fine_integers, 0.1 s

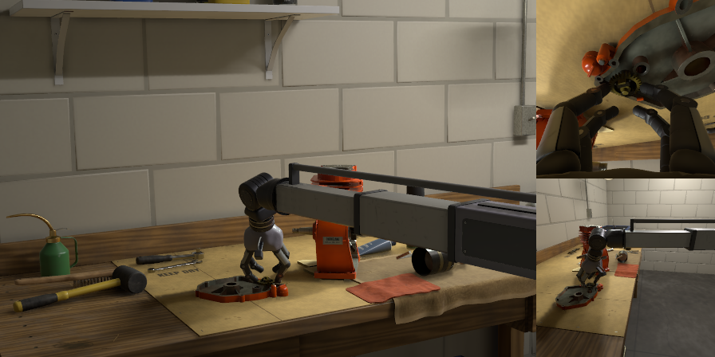R 836 -616 43, 8 -42 -90, 98 20 0, 40, tips 19 -28 146, 18 28 146, -18 18 144, -18 -18 144. Camera 245 1074 531, 32 -94 -14, -95 -32 -2
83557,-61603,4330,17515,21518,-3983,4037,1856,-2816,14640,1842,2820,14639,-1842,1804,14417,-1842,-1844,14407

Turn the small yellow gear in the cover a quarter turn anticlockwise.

83821,-61505,4330,14891,23148,-3399,2495,1858,-1939,14442,1842,1562,14331,-1842,1540,14332,-1842,-1504,14314
